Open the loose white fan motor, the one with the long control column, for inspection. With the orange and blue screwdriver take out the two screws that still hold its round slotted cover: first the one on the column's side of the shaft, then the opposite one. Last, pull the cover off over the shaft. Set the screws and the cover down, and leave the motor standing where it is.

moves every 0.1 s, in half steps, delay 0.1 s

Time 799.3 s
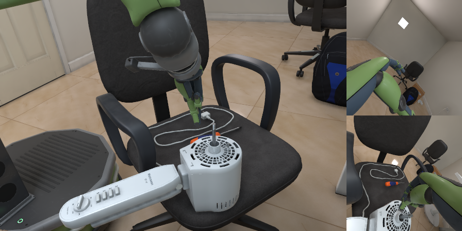C531 R508582383512599497527499596000t514538646i516562644m501534575e461440369 L427491570596527490487512402118t515527641i523390644m506390644e345395570

hold
hold
hold
Ri499499499
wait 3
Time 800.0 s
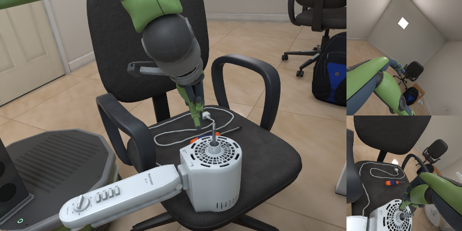C531 R508584382512599497527499596000t514538646i516562643m501534575e462442369 L428491570596527490487512402118t515527641i523390644m506390644e345395570

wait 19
Rm498500500
Rt499491502i499506502
Rt498467503i499526504m499499503
Rt496442496i500536503m500499505
Rt497449494i500537499m500499505
Rt502464492i500526497m501500504
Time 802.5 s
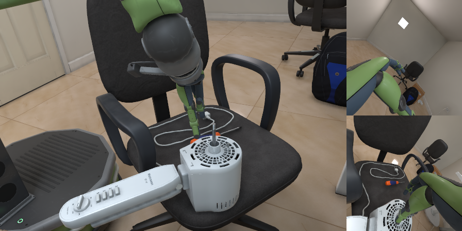C531 R508584382512599497527499596051t511496647i515593647m500533578e462442369 L428491570596527490487512402118t515527641i523390644m506390644e345395570

Rt504485496m502500503
Rt503493498i500505499
Rm502500500
Rt501503502i505499500m502495502
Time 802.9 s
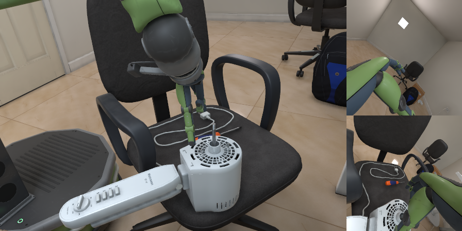C531 R508584382512599497527499596084t514473641i515612644m502533582e462442369 L428491570596527490487512402118t515527641i523390644m506390644e345395570

Rt502508503i509487502m501500511
Rt501506501i508473504m501505516
Rt501505501i506473502m501507516
Rt501506501i502473499m501509516
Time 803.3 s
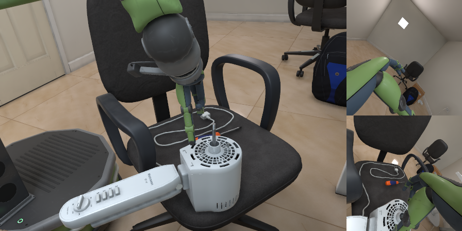C531 R508584382512599497527499596068t516480643i524592647m503534595e462442369 L428491570596527490487512402118t515527641i523390644m506390644e345395570

Rt501505502i499474496m501511515
Rt501505502i498481497m502512515
Rt501507501m501514514
Rt502513501m500516513
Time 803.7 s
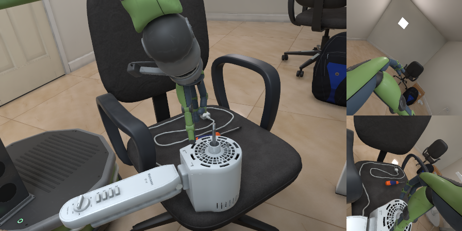C531 R508584382512599497527499596054t516486645i524563644m505547615e462442369 L428491570596527490487512402118t515527641i523390644m506390644e345395570

Rt502516501m500518512
Rt503519501m500519510
Rt503523501m501521509
Rt503522500m501518507
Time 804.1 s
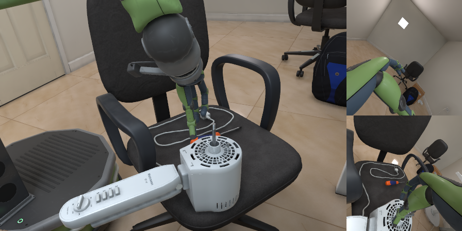C531 R508584382512599497527499596046t519505646i523561644m505570631e462442369 L428491570596527490487512402118t515527641i523390644m506390644e345395570

Rm500513506
Rt501507500m500509505
Rt502504500i500496500m500507505
Rm500507505
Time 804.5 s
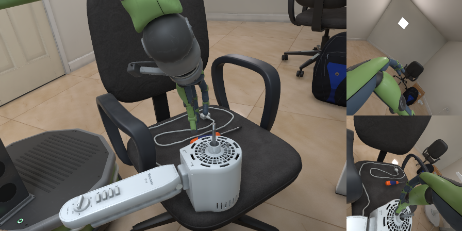C531 R508584382512599497527499596035t521524647i523561644m506587639e462442369 L428491570596527490487512402118t515527641i523390644m506390644e345395570

Rm500506504
Rm500504502
hold
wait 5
R508512497501498503500
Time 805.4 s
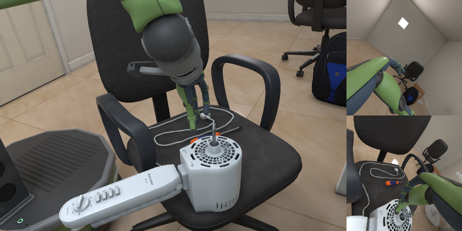C531 R508584382512599497527499596035t523526647i523557644m506595643e462442369 L428491570596527490487512402118t515527641i523390644m506390644e345395570

R518528495499496506500
R525540494500494509500
R527542495500494509500
R518530495
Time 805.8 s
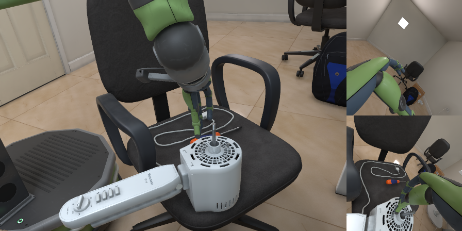C531 R511588382509600498525500597035t523526647i523557644m506595643e465446371 L428491570596527490487512402118t515527641i523390644m506390644e345395570

hold
hold
hold
hold
Rt500502500i501498500
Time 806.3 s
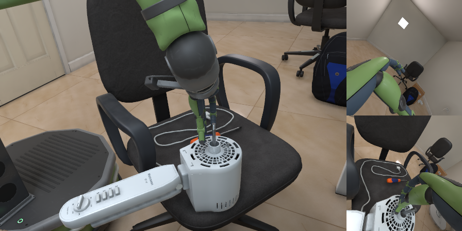C531 R513591381507600498523500597035t523526647i523557644m506595643e468451373 L427491570596527490487512402118t515527641i523390644m506390644e345395570

Ri500496499
hold
Ri500496499
Ri500496499
hold
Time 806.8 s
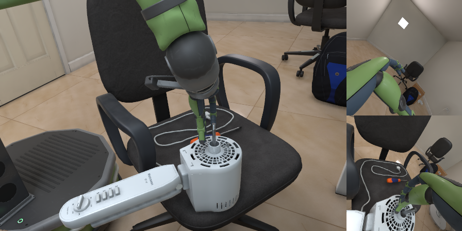C531 R513591381507600498523500597032t523527647i523554643m506595643e468451373 L428491570596527490487512402118t515527641i523390644m506390644e345395570

Ri499497499
Ri499497499
Ri499497499
Ri499497499
Ri499497499
Ri500497499
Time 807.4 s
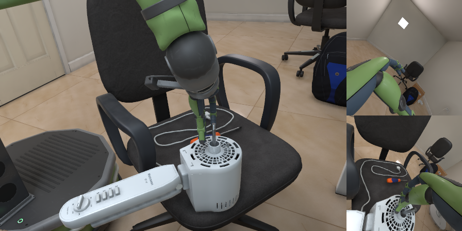C531 R513591381507600498523500597028t523527647i522546641m506595643e468451373 L428491570596527490487512402118t515527641i523390644m506390644e345395570

Ri500497498
Ri500497498
R500502500i499497498
R500506500i499497498
R497510501i499497498
R497510501i499497498
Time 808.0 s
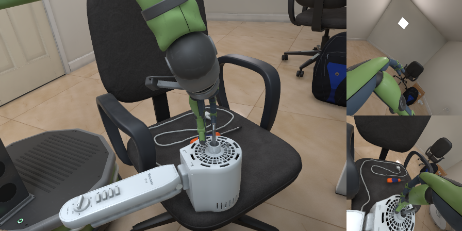C531 R513592381507600498523500597027t523527647i522543639m506595643e468452373 L428491570596527490487512402118t515527641i523390644m506390644e345395570

Ri499497498
hold
hold
hold
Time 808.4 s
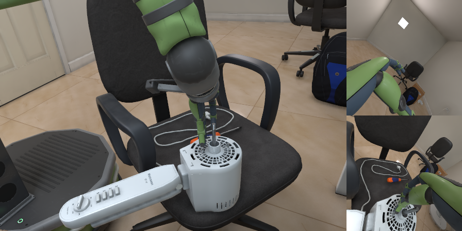C531 R513593381507600498523500597027t523527647i521543638m506595643e468453373 L428491570596527490487512402118t515527641i523390644m506390644e345395570

Rt499503500i500503502
hold
Ri501503502
Rt500502500i501503502
Rt500502500i501503502
Ri500504502
Ri500504501
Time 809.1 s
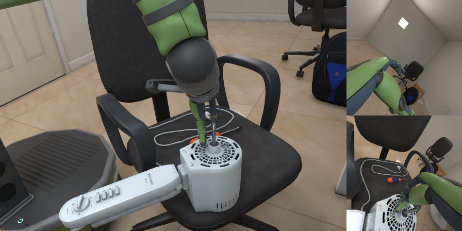C531 R513593381507600498523500597026t522530647i522548642m506595643e468453373 L428491570596527490487512402118t515527641i523390644m506390644e345395570

Rt500502499i500504501
Ri501503501
Ri501501501
Rt500501500
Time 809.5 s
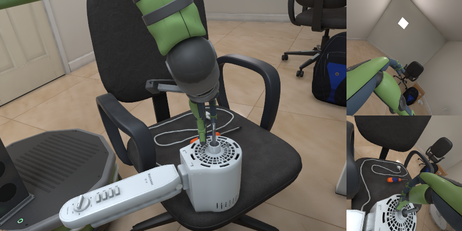C531 R513593381507600498523500597027t522532646i522553643m506595643e468453373 L428491570596527490487512402118t515527641i523390644m506390644e345395570

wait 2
R499500502
R500500504
R501502507
R501500507
R499500506
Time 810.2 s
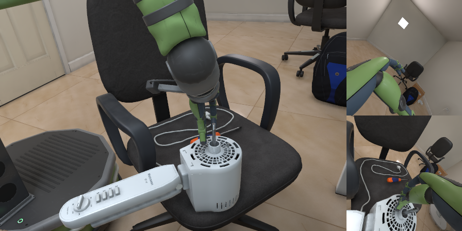C531 R513594382507600498523500597026t523533646i523553644m506595643e468453373 L428491570596527490487512402118t515527641i523390644m506390644e345395570

hold
hold
hold
R497500492
R494502486
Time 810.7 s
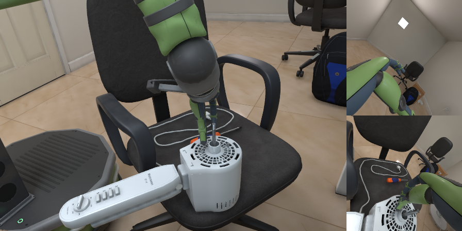C531 R513594383507600498523500597026t523533646i523553644m506595643e468453374 L428491570596527490487512402118t515527641i523390644m506390644e345395570

R494504481
R494506481
R495506487
R497506492
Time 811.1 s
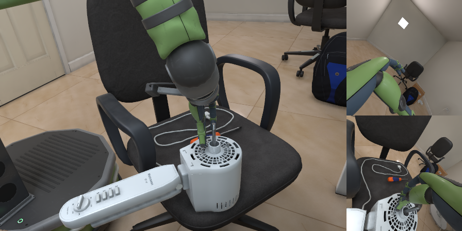C531 R513595380507600498523500597026t523533646i523553644m506595643e468455373 L428491570596527490487512402118t515527641i523390644m506390644e345395570

R497504496
hold
hold
hold
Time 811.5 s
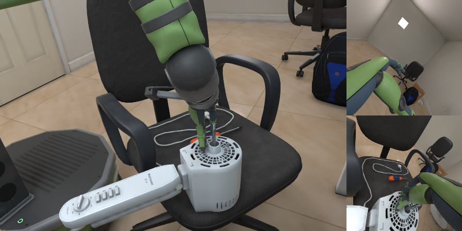C531 R512596379507600498523500597026t523533646i523553644m506595643e468456373 L428491570596527490487512402118t515527641i523390644m506390644e345395570

hold
R499500502
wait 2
R499500502
R500500504
